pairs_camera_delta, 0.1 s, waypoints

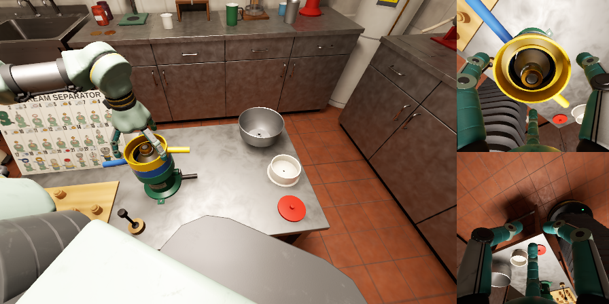R 559 66 388, 0 64 77, -77 49 -41, 37, tips 0 -27 147, 23 13 146, -23 13 146. L -250 -20 574, 0 64 77, 7 -77 64, 140, tips 0 78 147, 67 -39 147, -68 -39 147. Base. Head 24 50. Camera 1411, 0 -64 -77

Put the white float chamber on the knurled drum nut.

R: position x=+0 y=+0 z=+0 grip=+1 thumb thumb_x=+0 thumb_y=-1 thumb_z=+0 index index_x=+0 index_y=+0 index_z=+0 middle middle_x=+0 middle_y=+0 middle_z=+0 | L: position x=+122 y=-22 z=-8 rotation rx=+0.2 ry=+0.1 rz=+0.0 grip=-1 thumb thumb_x=+0 thumb_y=+0 thumb_z=+0 index index_x=+0 index_y=+0 index_z=+0 middle middle_x=+1 middle_y=+0 middle_z=+0 | base forward=+0 left=+0 turn_left=+0.0 | head pan=-0.4 tilt=+0.0
